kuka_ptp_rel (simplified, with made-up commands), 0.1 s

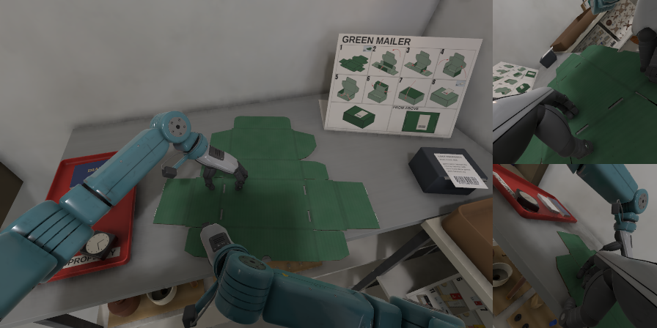R joints 31 9 -73 115 -11 -85 53, 355 69 819, 13 6 -99, 91 40 14, 26, tips 15 18 106, 16 76 108, 6 44 74. L joints 56 15 -45 69 71 -76 -55, 534 59 837, 0 0 -100, -5 100 0, 54, tips 15 -11 124, 21 -80 125, 4 -80 125. Torso joints 296. Base. Head 0 48. Camera 148 0 1350, 67 0 -74, 0 -100 0

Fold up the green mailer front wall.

R: GRIP(27.1)
L: GRIP(55.4)
L: SET_index({index_x 0.0, index_y -0.9, index_z 0.0})
